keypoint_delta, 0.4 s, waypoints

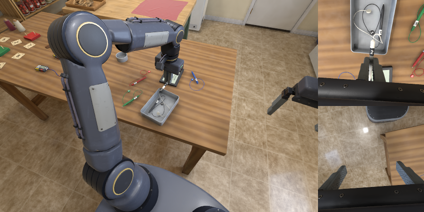R 380 361 217, 0 100 0, -89 0 45, 110. L 41 493 500, 0 100 0, -85 0 53, 7. Camera 623, 0 81 58, 100 0 0

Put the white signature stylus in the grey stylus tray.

R500500500500500500500500500 L475558422506501495494501503
